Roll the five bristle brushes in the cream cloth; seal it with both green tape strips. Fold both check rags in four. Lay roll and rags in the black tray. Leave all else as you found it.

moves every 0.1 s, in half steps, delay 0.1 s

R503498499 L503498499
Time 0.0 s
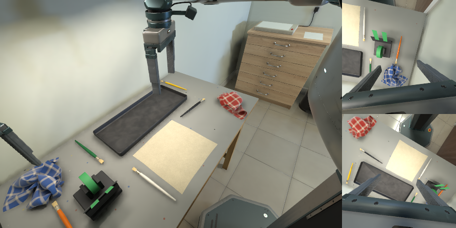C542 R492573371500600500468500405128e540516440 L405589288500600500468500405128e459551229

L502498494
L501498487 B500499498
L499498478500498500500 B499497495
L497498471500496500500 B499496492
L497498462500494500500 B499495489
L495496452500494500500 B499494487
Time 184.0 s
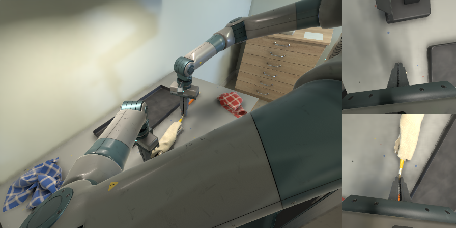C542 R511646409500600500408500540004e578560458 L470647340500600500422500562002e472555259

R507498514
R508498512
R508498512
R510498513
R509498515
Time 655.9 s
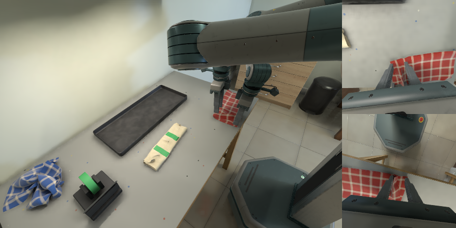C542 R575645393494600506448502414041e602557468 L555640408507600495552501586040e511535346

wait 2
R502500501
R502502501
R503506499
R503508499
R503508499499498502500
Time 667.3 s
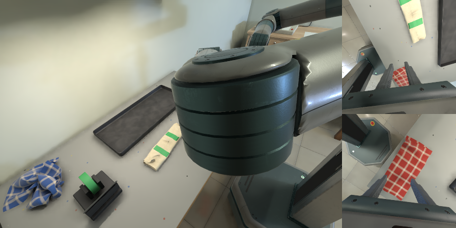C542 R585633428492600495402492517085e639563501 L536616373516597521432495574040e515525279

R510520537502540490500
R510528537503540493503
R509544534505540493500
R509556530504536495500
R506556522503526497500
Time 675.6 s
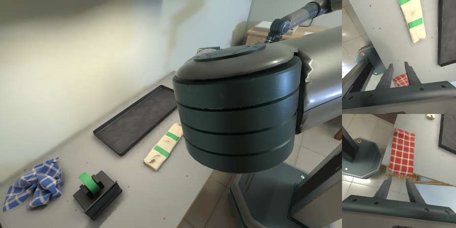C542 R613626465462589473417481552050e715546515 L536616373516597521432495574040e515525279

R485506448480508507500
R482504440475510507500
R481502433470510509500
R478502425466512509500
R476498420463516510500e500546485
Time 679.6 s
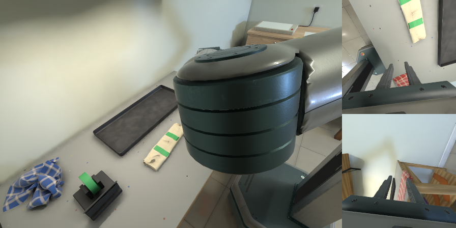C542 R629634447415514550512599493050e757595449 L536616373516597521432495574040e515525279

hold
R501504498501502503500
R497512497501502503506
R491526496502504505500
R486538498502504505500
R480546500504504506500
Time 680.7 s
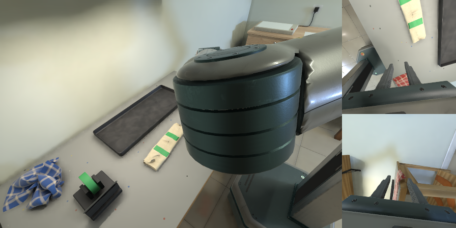C542 R622647447416507554506600496061e749605442 L536616373516597521432495574040e515525279

R492510503500502500497
hold
hold
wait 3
R497500503
R491500507
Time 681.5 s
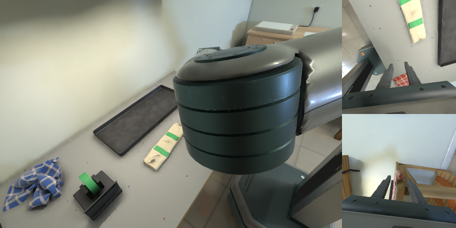C542 R620649447417507555506600496058e746607440 L536616373516597521432495574040e515525279

R480500515
R472502520
R465502526
R462502527
R460502528
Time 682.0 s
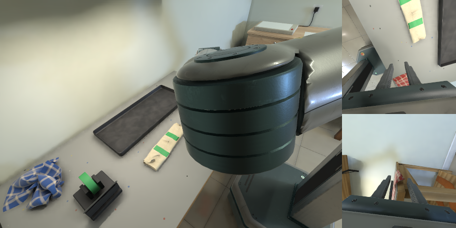C542 R615650450417507555506600496058e743609441 L536616373516597521432495574040e515525279

R460502528
R461502529
R461502529
R462502527
R463502525
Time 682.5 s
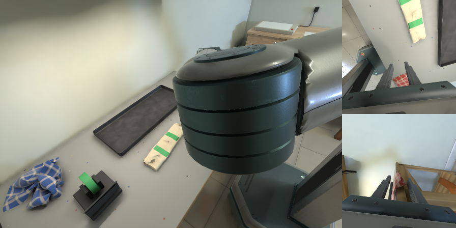C542 R606650457417507555506600496058e737612443 L536616373516597521432495574040e515525279

R472502520
R480500515
hold
hold
hold
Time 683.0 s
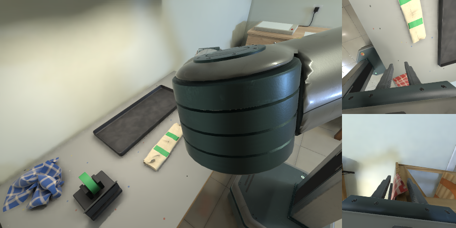C542 R600651461417507555506600496058e732614444 L536616373516597521432495574040e515525279

R502498501500498500496
R502496501500498500488
R502492501
R502490501500500500489
R504488502
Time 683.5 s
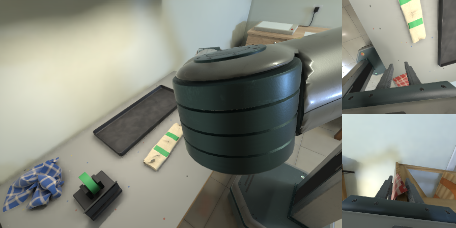C542 R600650461417507555506600496046e732614445 L536616373516597521432495574040e515525279

R504486502500500500484
R504486502
R504488502499500502490
R504492502499500502494
R504494502
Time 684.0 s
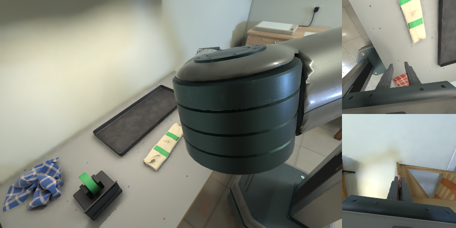C542 R600648461417507555506600496008e733613445 L536616373516597521432495574040e515525279

R504496502
hold
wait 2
R502498501500500500497
hold
R502500501500500500495
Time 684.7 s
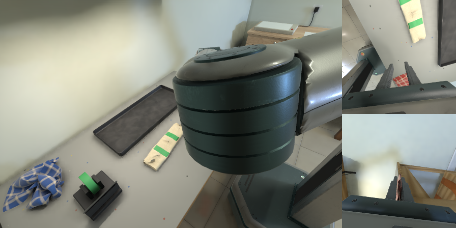C542 R600647462417507555505600496012e733613446 L536616373516597521432495574040e515525279

hold
R503502499500500500495
hold
hold
hold
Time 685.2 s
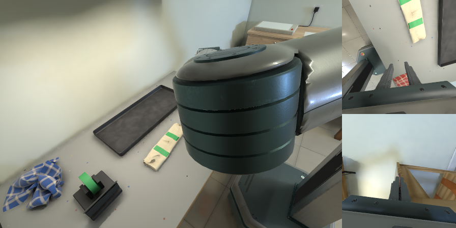C542 R600648462417507555506600496003e733613445 L536616373516597521432495574040e515525279

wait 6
R501496498503500497500
R501494498509500493500
R500488496519500486500e496500505
R498484495527498483500e496500505
R496480494533498479500e496500505
R495478491534496476500
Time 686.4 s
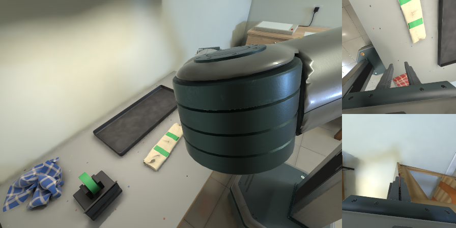C542 R600646461417507555512599505003e733613446 L536616373516597521432495574040e515525279

R495476491536496476500
R496478489536496476500
R498478490536496476500
R496476489536496476500
R495476491536498476500
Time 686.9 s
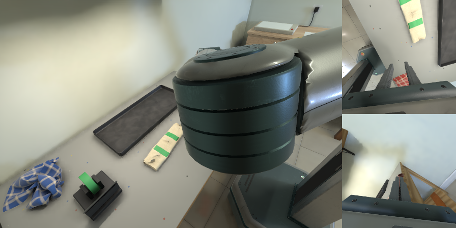C542 R599642459417507555528590532003e733613446 L536616373516597521432495574040e515525279

R496476489536498476500
R494476489536498476500
R494474489537496475500
R492472488537496475500
R493472486536496476500e491502507
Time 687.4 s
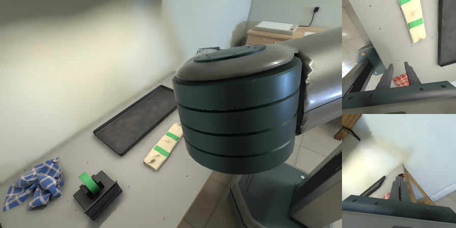C542 R597637457417507555542572555003e732614445 L536616373516597521432495574040e515525279

R494472484536496476500e489504506
R492470483536496476500e488506503
R490468478534496476500e486508498
R486462472536496476500e482510492
R482462466536496476500e475512487
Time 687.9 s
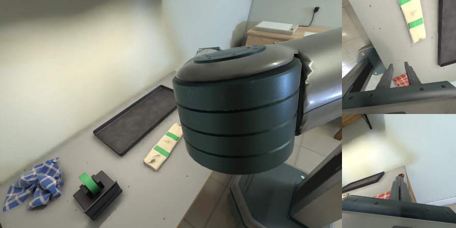C542 R595631453416507555551545573003e731615445 L536616373516597521432495574040e515525279

R477460462536496476500e470516483
R475464457534496476500e466520479
R472468453534496477500e463522475
R470476448533496479500e458522471
R468482447530496480500e457522468
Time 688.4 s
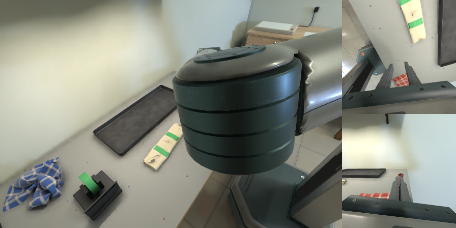C542 R590623445416507554555515582003e725618441 L536616373516597521432495574040e515525279

R469488445530496480500e456522466
R469496445528496480500e457520464
R470504443528496481500e457518464
R469510445528496481500
R470518448527496483500
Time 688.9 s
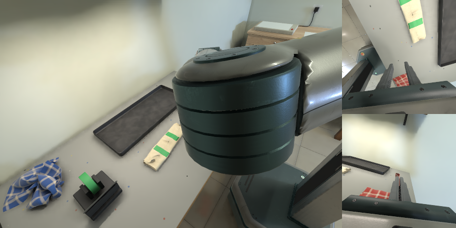C542 R583621433416507554553487584003e716623433 L536616373516597521432495574040e515525279

R471524451525496482500
R473532451524496484500
R475536452522496485500
R476538455522498485500
R477540457521498487500
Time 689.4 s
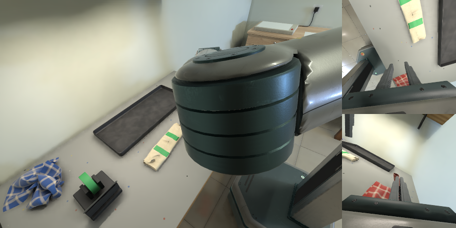C542 R576627422416507553548465580003e708626426 L536616373516597521432495574040e515525279

R478540460519498486500
R481540463518496488500
R484532471514498488500
R491524481509498493500
R496512489
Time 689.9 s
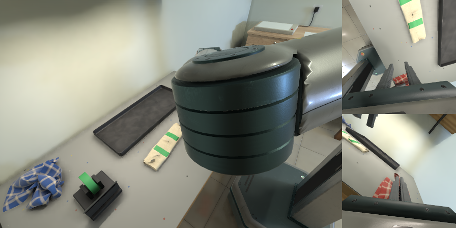C542 R572635413415507553543450575003e702627419 L536616373516597521432495574040e515525279

R500504496
R503500499501500498500
R502498501
hold
hold
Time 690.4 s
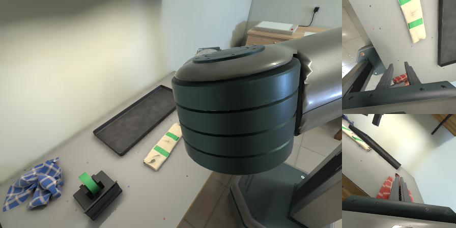C542 R571637412415507553542447574003e701627418 L536616373516597521432495574040e515525279

hold
R503500499
R501502498503500499500
R500508496505500498500
R498510495506500496500
R499512493506500496500
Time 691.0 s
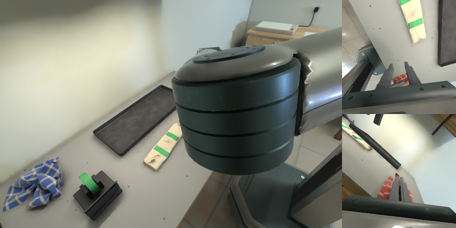C542 R570638411415507553541445573003e701627418 L536616373516597521432495574040e515525279

R499512493506498496500
R498510495505498498500
R499508497505500498500
R501502498503500499500
hold
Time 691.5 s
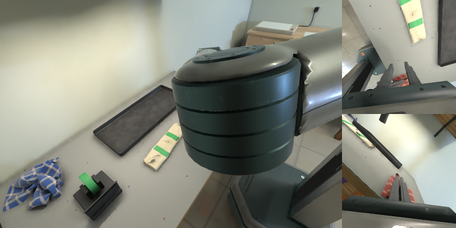C542 R570641410415507553540442571003e700628417 L536616373516597521432495574040e515525279

hold
hold
R503498503500500500515
R503496503500500500512e496500509
R504494506
R506492507500500500504
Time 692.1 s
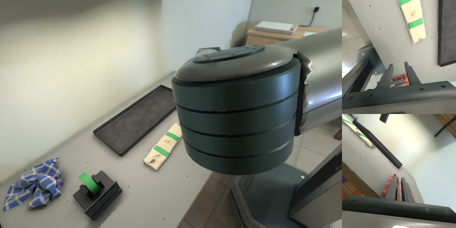C542 R570641410415507553539441571015e700628418 L536616373516597521432495574040e515525279

R506494507
R507494505
hold
hold
hold
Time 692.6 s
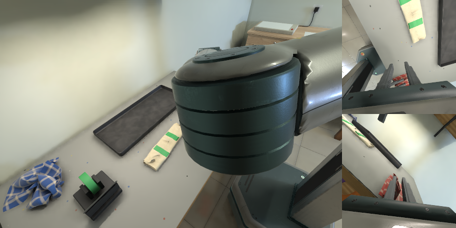C542 R570640411415507553539441571019e700627419 L536616373516597521432495574040e515525279

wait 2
R500498496
R496498489503500499500
R489496480505500498500
R486494472509500495504
R482490466507500494500
R481488463504500495497
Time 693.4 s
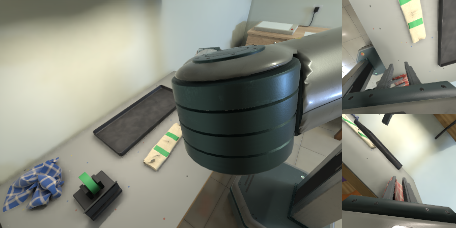C542 R568639408416507553538438569023e698628417 L536616373516597521432495574040e515525279

R485482463499500497500
R490476467496500500500
R500468474488500503500
R507462479484500506500
R513460484480502507500
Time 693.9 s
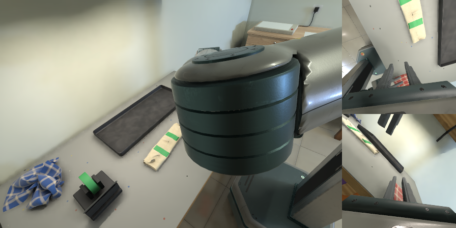C542 R566635401416509553538440570020e695628409 L536616373516597521432495574040e515525279

R517458486479502508500
R520460489476504509500
R519462491478502510500
R516470494482502507500
R511478496489502506500
